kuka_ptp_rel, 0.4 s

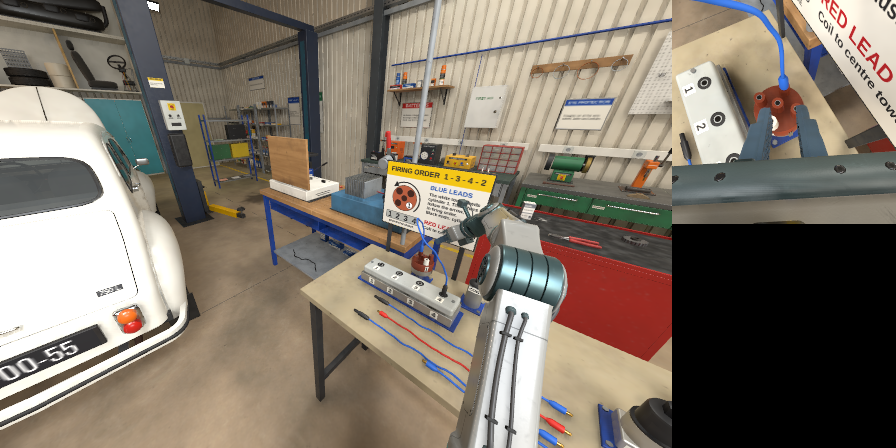R joints 35 43 5 58 38 56 -69, 743 -284 233, 66 25 -71, 37 -93 1, 23. Torso joints 432. Base. Camera 15 147 656, 90 -3 -43, -4 -100 0

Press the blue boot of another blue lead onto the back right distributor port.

PTP_REL {A1 2.99, A2 -4.40, A3 0.31, A4 2.20, A5 0.33, A6 3.44, A7 -1.06}
